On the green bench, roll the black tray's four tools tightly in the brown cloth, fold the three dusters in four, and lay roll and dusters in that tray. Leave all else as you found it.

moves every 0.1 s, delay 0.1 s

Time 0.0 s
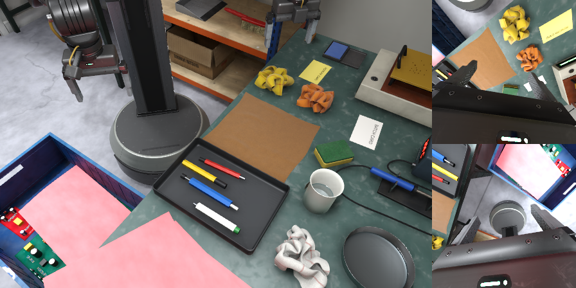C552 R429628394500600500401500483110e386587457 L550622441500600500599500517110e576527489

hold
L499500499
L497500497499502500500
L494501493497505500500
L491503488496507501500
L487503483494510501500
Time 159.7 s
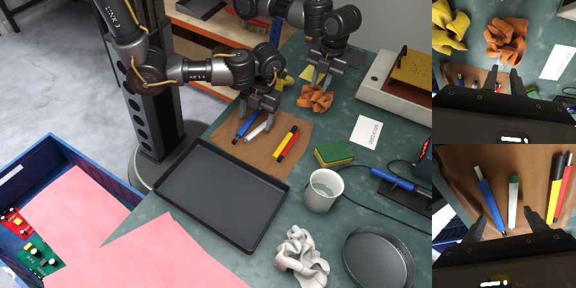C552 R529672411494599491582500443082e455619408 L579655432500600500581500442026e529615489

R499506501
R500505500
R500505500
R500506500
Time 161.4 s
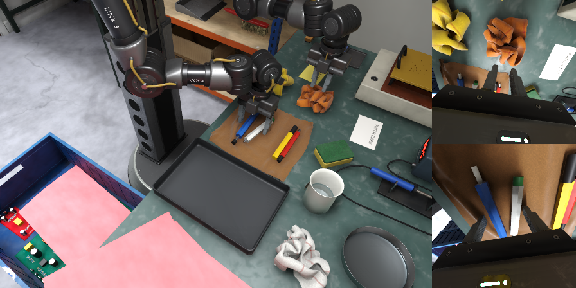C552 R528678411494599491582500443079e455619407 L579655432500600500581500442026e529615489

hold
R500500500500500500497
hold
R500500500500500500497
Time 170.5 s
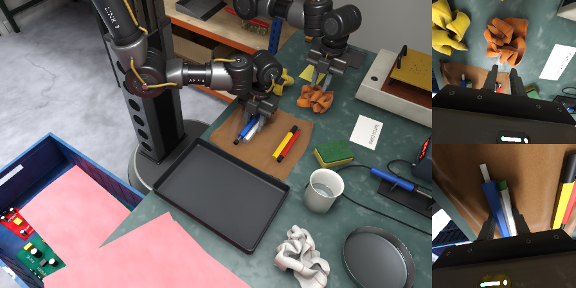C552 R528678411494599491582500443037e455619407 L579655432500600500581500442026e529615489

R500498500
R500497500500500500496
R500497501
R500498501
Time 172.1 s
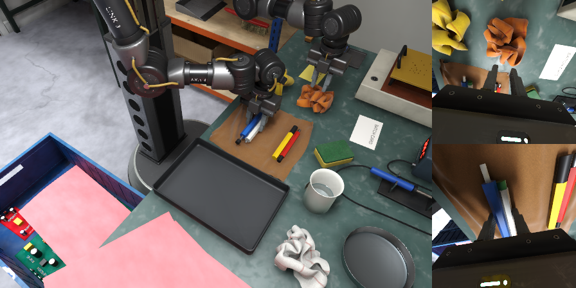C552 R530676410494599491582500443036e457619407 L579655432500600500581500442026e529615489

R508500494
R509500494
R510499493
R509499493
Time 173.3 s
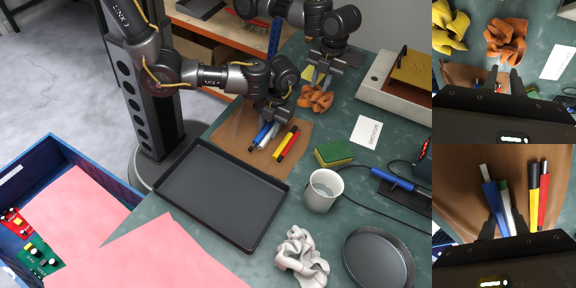C552 R538677404494599491582500443036e465616404 L579655432500600500581500442026e529615489

R502502499
R501502500
R500503500
hold
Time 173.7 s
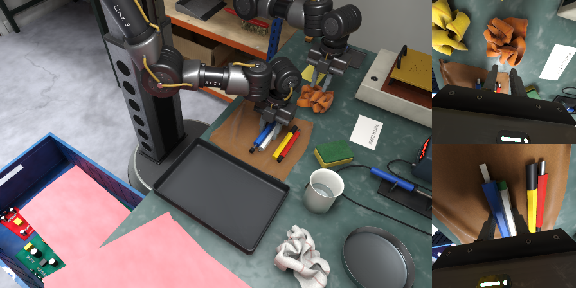C552 R539678403494599491582499443036e466616404 L579655432500600500581500442026e529615489

R499502500501500500510
R499502500501500500505
hold
hold
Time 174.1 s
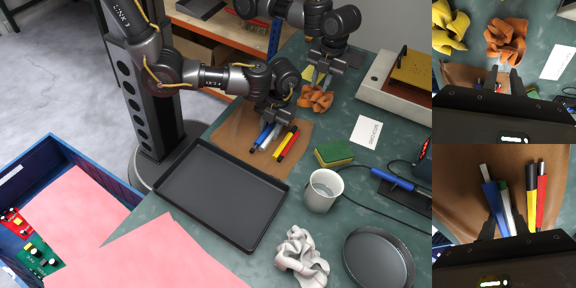C552 R539678403495599491582499442041e466616404 L579655432500600500581500442026e529615489

hold
hold
R499500501500500500504
hold
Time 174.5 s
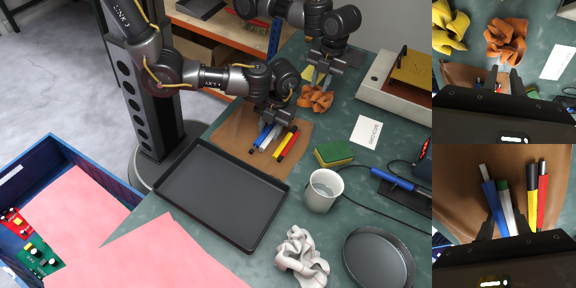C552 R539678403494599492582500442041e466616404 L579655432500600500581500442026e529615489

R500500500
hold
hold
hold
R500495500
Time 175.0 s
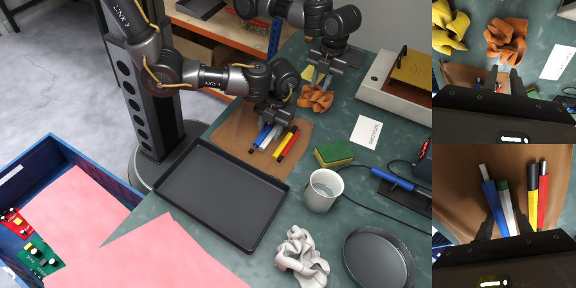C552 R539678403494599491582500442045e466616404 L579655432500600500581500442026e529615489

R500491500
R500491500
R500492500
R500492500
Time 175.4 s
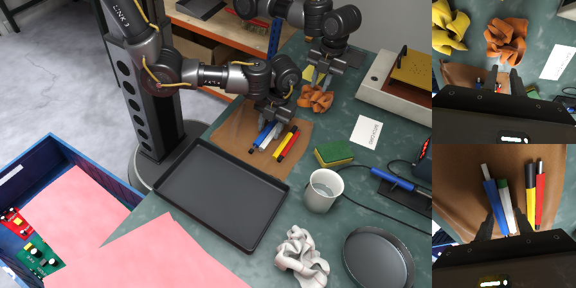C552 R539675403495599492582500442045e465616405 L579655432500600500581500442026e529615489

R501493499
R506493497
R511493494
R516495491
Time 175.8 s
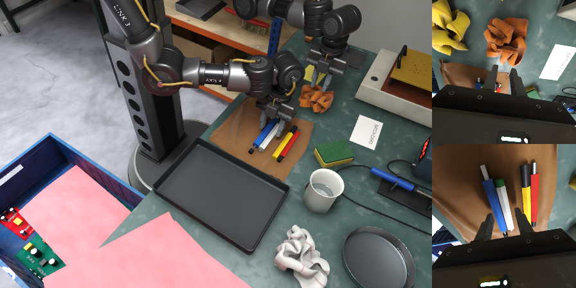C552 R542672402495599492582500443045e468615405 L579655432500600500581500442026e529615489

R518497489
R517499489
R514501491
R513502492
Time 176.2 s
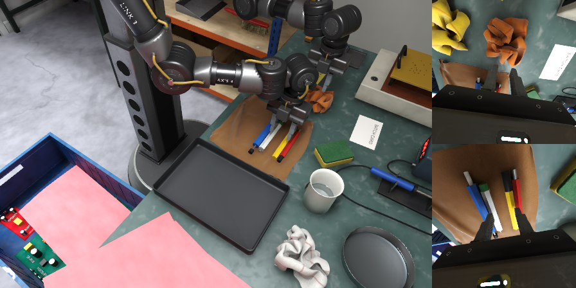C552 R549671397494599492582500442045e475612402 L579655432500600500581500442026e529615489

R512503493
R509504495
R506504496
R503504498
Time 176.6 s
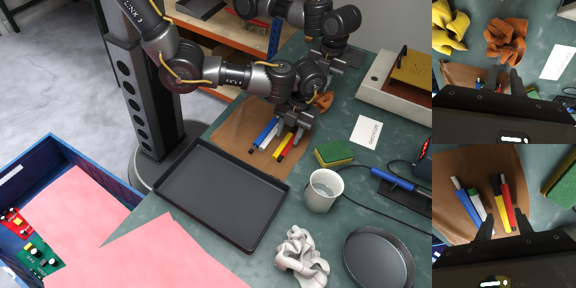C552 R552673395494599492582500442045e479610401 L579655432500600500581500442026e529615489

R501504499
R500505500
R500506500
R499507500
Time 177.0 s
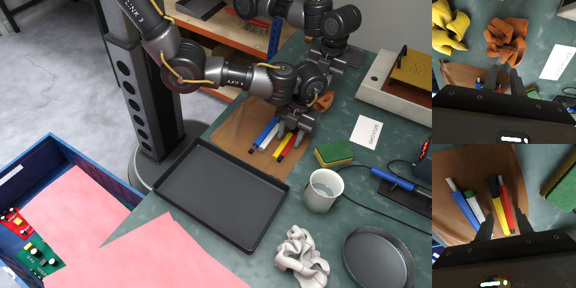C552 R553675395494599491582500442045e480609400 L579655432500600500581500442026e529615489

R500506500
R500507500
R500507500
hold
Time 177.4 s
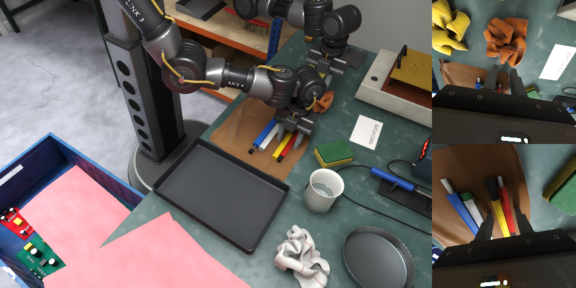C552 R553678395494599491582500442045e480609400 L579655432500600500581500442026e529615489

hold
hold
R499500500500500500497
hold
hold
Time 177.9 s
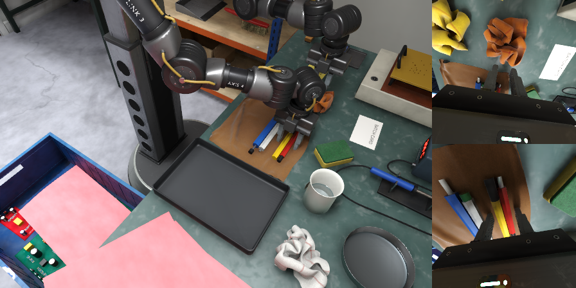C552 R553679395494599491582500442043e480609399 L579655432500600500581500442026e529615489

R500500500500500501497
hold
R500500501500500500497
hold
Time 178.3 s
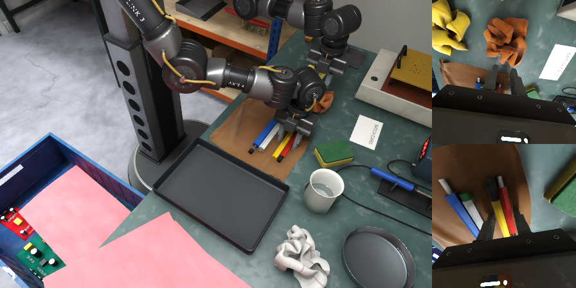C552 R553679395494599492582500442036e481609400 L579655432500600500581500442026e529615489

R500500500
R500500499500500500497
hold
R500500500500500500497
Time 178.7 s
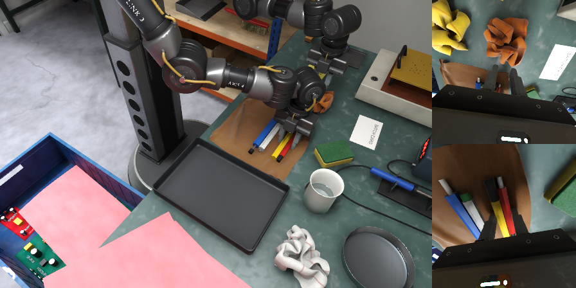C552 R553679395494599492582500442033e481609400 L579655432500600500581500442026e529615489

hold
R500500501500500500497
hold
R500500500500500500497
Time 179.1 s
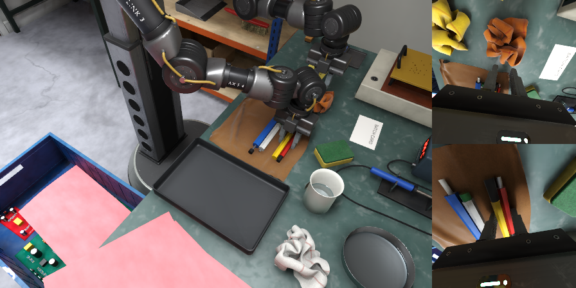C552 R553679395494599491582500442031e481609400 L579655432500600500581500442026e529615489

hold
hold
hold
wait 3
R500499500
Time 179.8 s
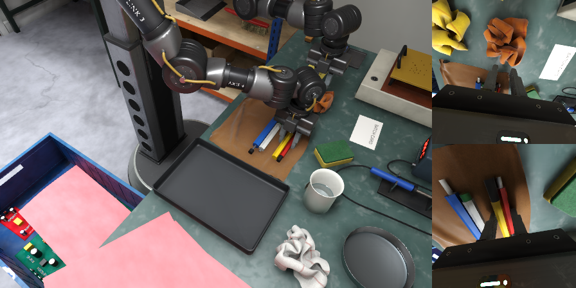C552 R553679395494599491582500442030e481609400 L579655432500600500581500442026e529615489

R500498500
R500498500500500500496
R500497500
R500497500
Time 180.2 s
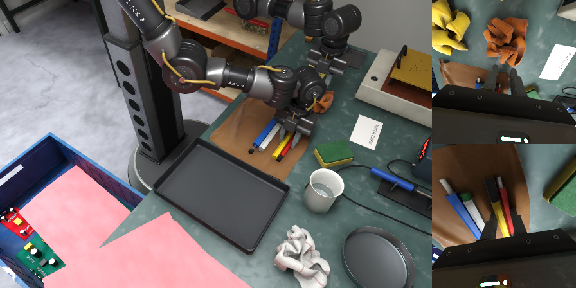C552 R553678395494599491582500442030e480609400 L579655432500600500581500442026e529615489

R499496501
R499495501
R499494500500500500507
R498494500
